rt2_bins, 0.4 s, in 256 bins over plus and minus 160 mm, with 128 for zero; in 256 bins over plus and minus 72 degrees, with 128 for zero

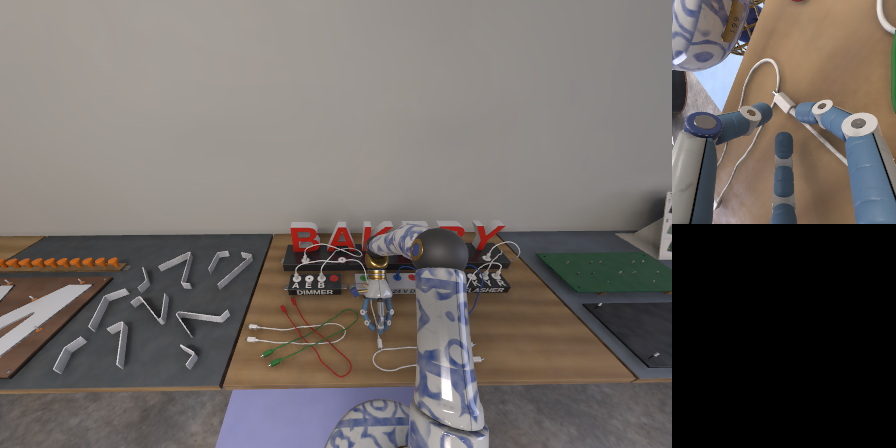R 412 7 44, -68 1 -74, 73 -2 -68, 25, tips 0 -20 146, 18 10 146, -18 10 147. Base. Camera 28 149 714, 82 -2 -58, -2 -100 0

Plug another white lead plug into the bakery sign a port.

0 113 128 113 128 128 128 211 128 128 128 128 128 128 128 128 128 128 128 128
